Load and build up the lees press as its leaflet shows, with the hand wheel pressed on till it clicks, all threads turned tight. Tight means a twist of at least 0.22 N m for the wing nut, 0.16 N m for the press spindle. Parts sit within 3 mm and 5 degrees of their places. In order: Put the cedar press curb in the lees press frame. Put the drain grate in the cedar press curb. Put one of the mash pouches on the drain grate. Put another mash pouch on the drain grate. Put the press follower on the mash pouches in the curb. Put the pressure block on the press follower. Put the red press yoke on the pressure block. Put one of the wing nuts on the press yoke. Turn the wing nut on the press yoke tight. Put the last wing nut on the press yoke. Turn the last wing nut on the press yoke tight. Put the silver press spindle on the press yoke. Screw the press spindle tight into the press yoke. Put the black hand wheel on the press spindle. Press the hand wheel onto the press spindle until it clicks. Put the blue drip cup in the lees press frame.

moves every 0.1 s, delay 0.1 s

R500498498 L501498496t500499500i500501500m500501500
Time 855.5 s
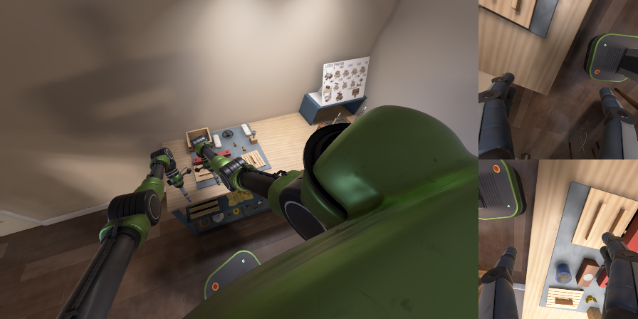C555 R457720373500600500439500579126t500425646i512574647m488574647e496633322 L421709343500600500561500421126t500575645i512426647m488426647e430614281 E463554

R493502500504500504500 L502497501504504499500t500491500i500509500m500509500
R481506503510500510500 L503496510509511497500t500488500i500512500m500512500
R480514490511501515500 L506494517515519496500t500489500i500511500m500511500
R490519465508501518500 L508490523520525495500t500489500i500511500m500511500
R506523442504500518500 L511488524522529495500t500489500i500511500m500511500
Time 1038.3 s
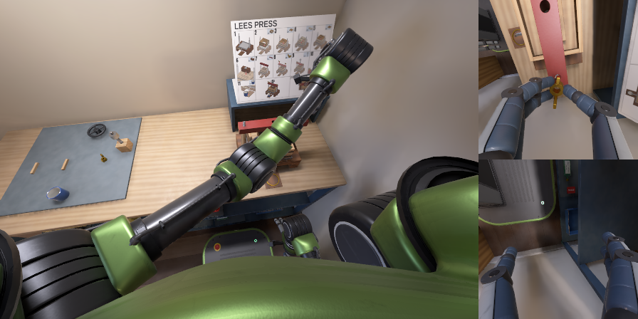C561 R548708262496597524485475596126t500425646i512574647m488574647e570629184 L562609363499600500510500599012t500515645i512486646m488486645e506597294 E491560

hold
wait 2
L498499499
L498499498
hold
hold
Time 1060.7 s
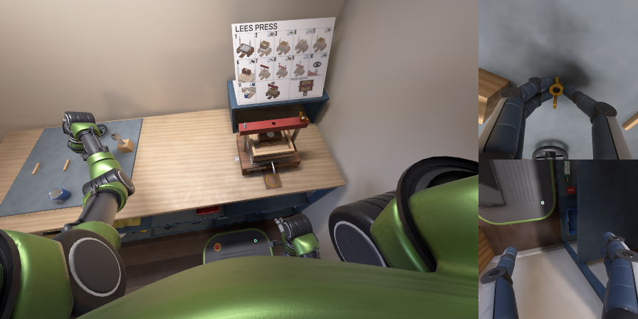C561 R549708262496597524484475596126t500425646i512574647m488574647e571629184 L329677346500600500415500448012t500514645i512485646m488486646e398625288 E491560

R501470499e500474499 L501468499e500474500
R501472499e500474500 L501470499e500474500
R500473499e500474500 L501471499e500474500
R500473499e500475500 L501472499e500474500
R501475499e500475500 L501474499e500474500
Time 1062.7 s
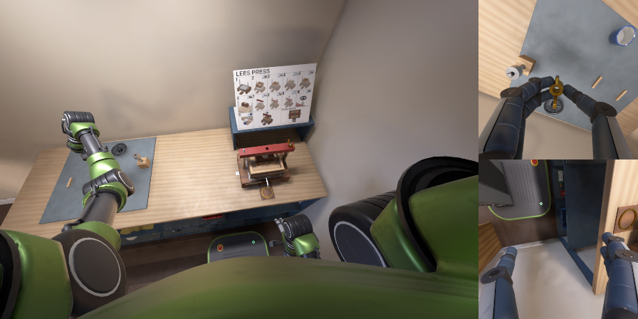C561 R549708262496597524484475596126t500425646i512574647m488574647e571629184 L329677346500600500415500448012t500514645i512485646m488486646e398625288 E491560

Lt500486495i500513495m500512495
hold
hold
L516495499500505500500
L533493500500510500500
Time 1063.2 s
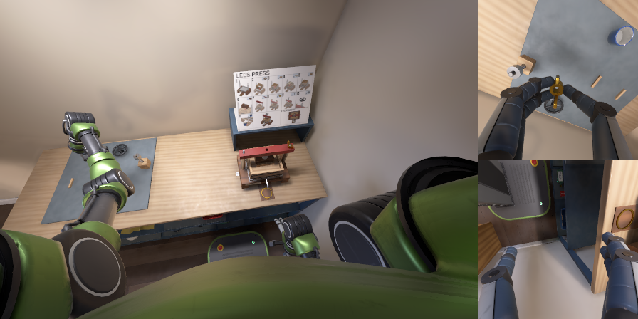C561 R549708262496597524484475596126t500425646i512574647m488574647e571629184 L329677346500600500415500448012t500515645i512485646m488486646e398625288 E491560

R501500499 L554491501500517500500
L567488501500521500500
L575487501500524500500
L578486501500525500500
L579487501500525499500
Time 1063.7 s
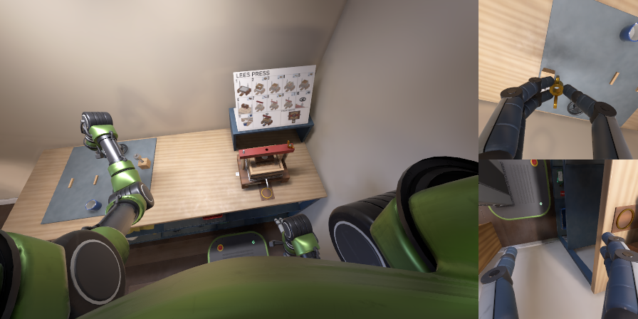C561 R549708262496597524485475596126t500425646i512574647m488574647e571629184 L351674347499600501404500471012t500515645i512485646m488486646e413639281 E491560

L579487501499525499500
L578487501499525499500
L578487501500525499500
L578487501500525499500
L579487501500525499500
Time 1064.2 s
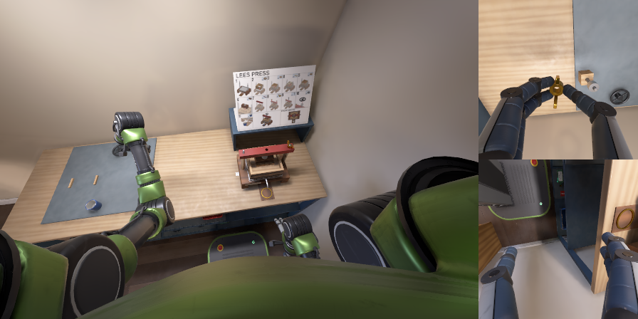C561 R549708262496597524485475596126t500425646i512574647m488574647e571629184 L385668349500600500400499509012t500515645i512485646m488486646e429648273 E491560

L579487502499525499500
L579487502500525500500
L578487502500525500500
L578488502500525499500
L578488502499525499500
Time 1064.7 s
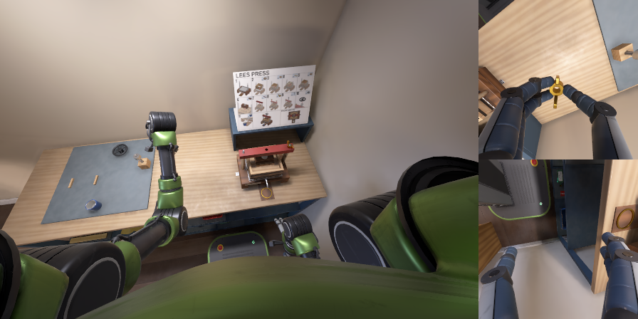C561 R549708262496597524485475596126t500425646i512574647m488574647e571629184 L420662350499600501411499546012t500515645i512485646m488486646e441652268 E491560

L578487502500525499500
L578487502500525499500
L578487501500525499500
L578487501500525499500
L578487502500525499500
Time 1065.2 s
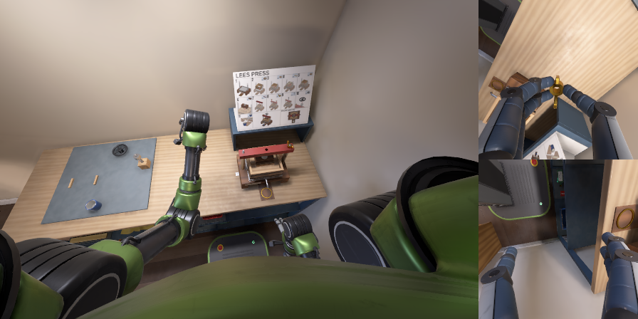C561 R549708262496597524485475596126t500425646i512574647m488574647e570629184 L455657351499600500435499576012t500515645i512485646m488486646e451651269 E491560

L578489502500525499500
L578492502500525499500
L575497501500524499500
L569503501500522499500
L551511500500516499500
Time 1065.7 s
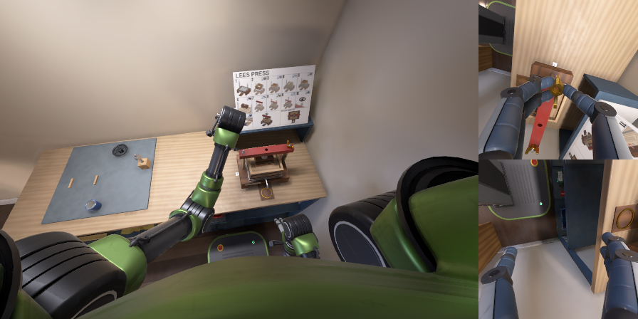C561 R548708262496597524485475596126t500425646i512574647m488574647e570629184 L490653353499600500469500595012t500515645i512485646m488486646e463647273 E491560

L531516500500510499500
L513513500
hold
hold
L499500499
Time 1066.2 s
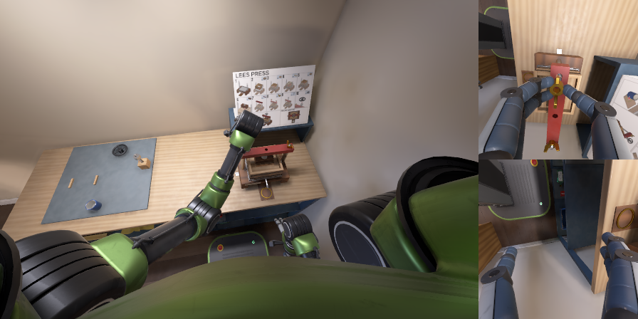C561 R548708262496597524485475596126t500425646i512574647m488574647e570629184 L504658353500600500484500599012t500515645i512485646m488486646e468646272 E491560

hold
hold
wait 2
L498500498
hold
hold
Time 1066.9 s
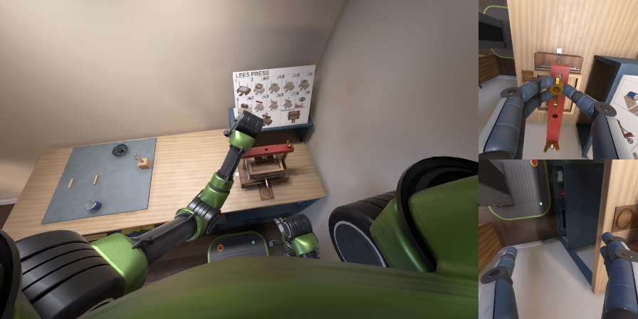C561 R548708262496597524485475596126t500425646i512574647m488574647e570629184 L504659353500600500484500599012t500515645i512485646m488486646e467646272 E491560

L498499499
hold
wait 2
L499500501499501499500
L499502503497501499500
L499503504
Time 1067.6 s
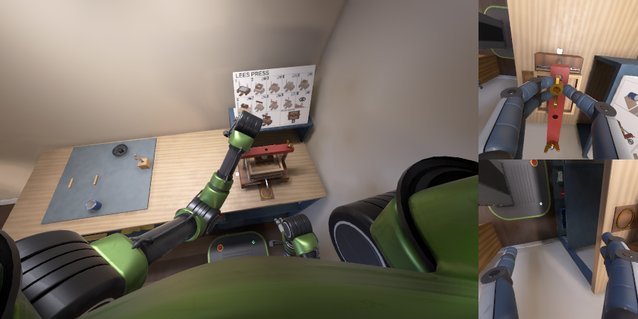C561 R548708262496597524485475596126t500425646i512574647m488574647e570629184 L504659353501600499484501599012t500515645i512485646m488486646e467646272 E491560

L499505502
L499506500
L499506499
L499506499
L499506499
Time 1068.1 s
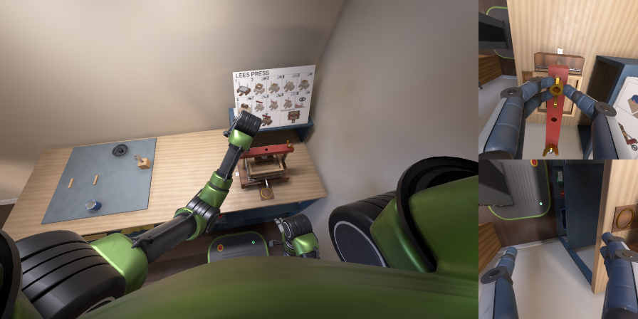C561 R548708262496597524485475596126t500425646i512574647m488574647e570629184 L503661354501600497485503599012t500515645i512485646m488486646e467646273 E491560

L499507499
L499507499
L500506499
L500506499
L499506498
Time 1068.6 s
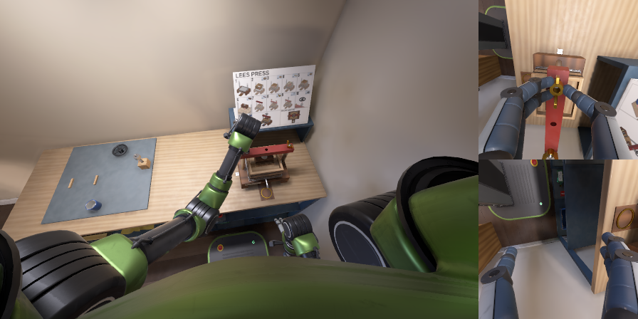C561 R548708262496597524485475596126t500425646i512574647m488574647e570629184 L504665354501600497485503599012t500515645i512485646m488486646e466647272 E491560

L499506498
L499506499
L499506500
L499506499
L499505499
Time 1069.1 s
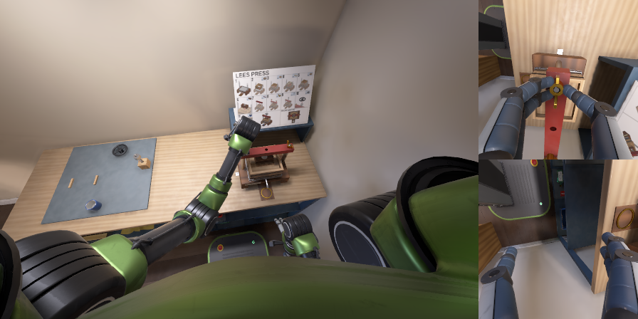C561 R548708262496597524485475596126t500425646i512574647m488574647e570629184 L504668354501600497485503599012t500514645i512485646m488486646e466647271 E491560

L499499499
hold
hold
hold
hold
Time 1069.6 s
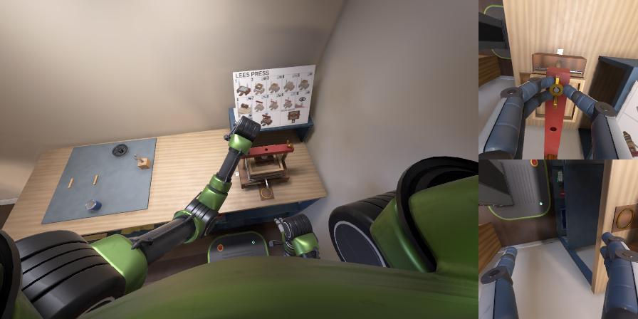C561 R548708262496597524485475596126t500425646i512574647m488574647e570629184 L504668354501600497485503599012t500515645i512485646m488486646e466647271 E491560

hold
Lt500489496i500511496m500510497
Lt500496499i500504499m500504499
Lt500501500i500499500m500499500
Lt500502500i500498500m500498500
Lt500503500i500497500m500497500
Lt500504500i500496500m500496500
Lt500512500i500489500m500488500
Lt500512500i500488500m500488500
Li500491500
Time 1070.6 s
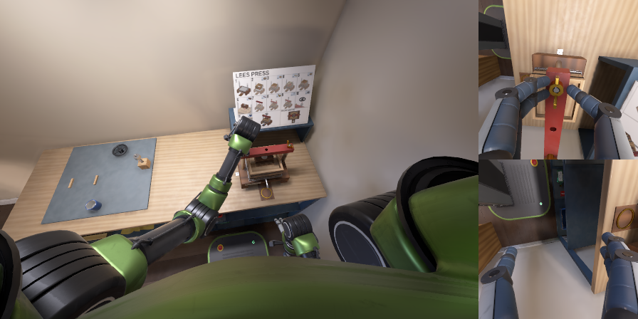C561 R548708262496597524485475596126t500425646i512574647m488574647e570629184 L503668354501600497485503599030t500524646i512477647m488477647e466647271 E491560

hold
Lt500502500
hold
L500499499
L505495494501500501500
L511490488502500501500
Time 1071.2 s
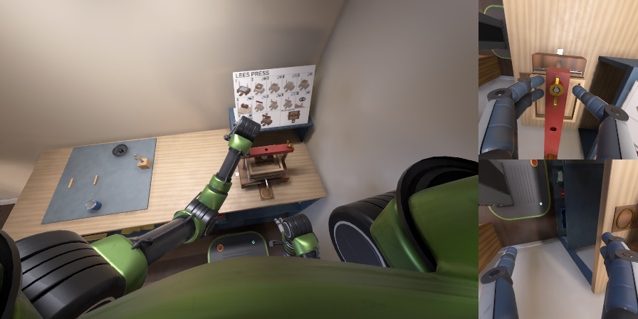C561 R548708262496597524485475596126t500425646i512574647m488574647e570629184 L504668354501600497485503599043t500531646i512470647m488470647e466647271 E491560

L516490483503500501500
L517494481
L512498479
L505499477
L495500477
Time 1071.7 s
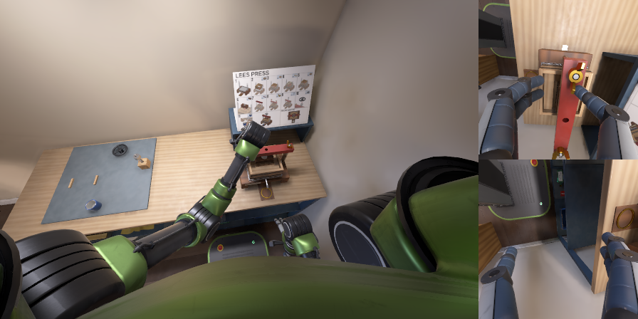C561 R548708262496597524485475596126t500425646i512574647m488574647e570629184 L510665347500600500485500599046t500533646i512470647m488470647e468648268 E491560

L487500479
L480500486t500496499
L477499494
L477499504
L479500512t500498500
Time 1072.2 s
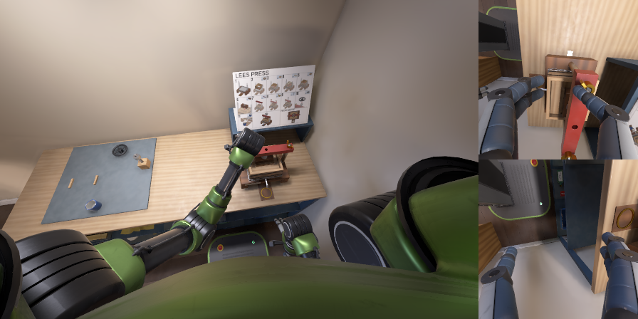C561 R548708262496597524485475596126t500425646i512574647m488574647e570629185 L504665341500600500485500599043t500530645i512470647m488470647e464651262 E491560

L486501519
L494501523
L505500522t500503501
L514500518t500504501
L520500510t500505501
